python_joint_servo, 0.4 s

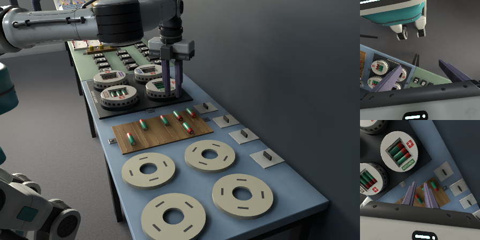R joints 106 70 -111 94 -85 84 9, 456 -428 62, 1 0 -100, 24 -97 0, 26. L joints 125 30 -86 109 -53 100 -97, 327 89 285, 0 0 -100, 0 100 0, 128. Torso joints 303. Base. Camera -248 -979 483, 69 52 -51, 59 -81 -2
right.servo_j([1.856, 1.217, -1.930, 1.637, -1.479, 1.468, 0.154])
right.gripper.move(0.026)
left.servo_j([2.188, 0.525, -1.500, 1.899, -0.934, 1.737, -1.691])
left.gripper.move(0.128)
torso.move(0.303)
base.move(0.000, 0.000, 0.000)

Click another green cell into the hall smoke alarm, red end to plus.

right.servo_j([1.849, 1.358, -1.922, 1.669, -1.523, 1.483, -0.258])
